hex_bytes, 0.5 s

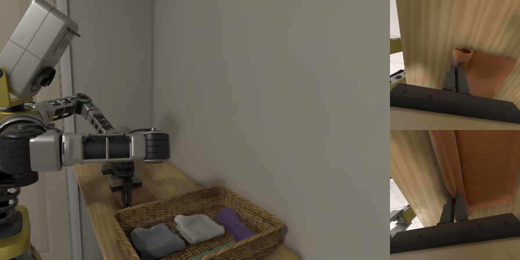R -241 496 910, 2 100 1, 88 -2 48, 6. L -324 491 1056, 2 100 1, 88 -2 48, 4. Base. Camera 532, 1 21 98, 100 -4 0

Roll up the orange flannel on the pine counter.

7FC8F9764B5E7F67FBF3B801906763B58806800FAB800800800
